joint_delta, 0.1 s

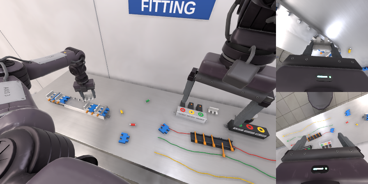R joints 146 11 -102 98 -84 54 173, 374 10 444, 0 0 -100, 0 100 0, 110. L joints 108 81 -124 67 -78 11 -56, 386 619 114, -2 -5 -100, 75 -66 1, 56. Torso joints 855. Base. Camera 123 51 670, 60 41 -69, 57 -82 0

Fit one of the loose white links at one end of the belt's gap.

R500500499500500500499500 L464505510392512519609491 B500500500
